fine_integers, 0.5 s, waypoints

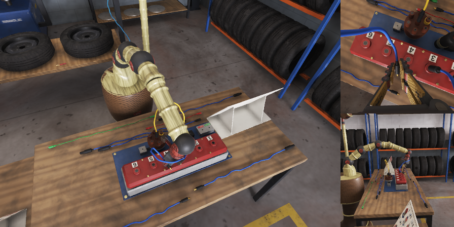R 748 -18 167, -30 -12 -95, -34 94 -1, 14. Base. Camera 1163 -217 1059, -59 30 -75, 44 90 1
74834,-1751,16684,4801,-27791,931,1411,0,0,0

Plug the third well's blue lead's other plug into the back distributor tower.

73280,-1959,17363,-2251,-26374,-628,30,0,-18,0
